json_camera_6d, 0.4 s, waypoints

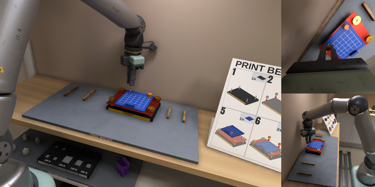R -41 -49 763, -9 88 46, 48 45 -75, 15. Camera 1261, 9 -88 -46
{"arm": {"position": [-0.041, -0.049, 0.763], "rotation": [0.872, -0.153, 0.465, 0.481, 0.447, -0.754], "gripper": 0.015}}

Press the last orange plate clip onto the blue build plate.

{"arm": {"position": [-0.042, -0.040, 0.767], "rotation": [0.872, -0.153, 0.465, 0.481, 0.447, -0.754], "gripper": 0.000}}
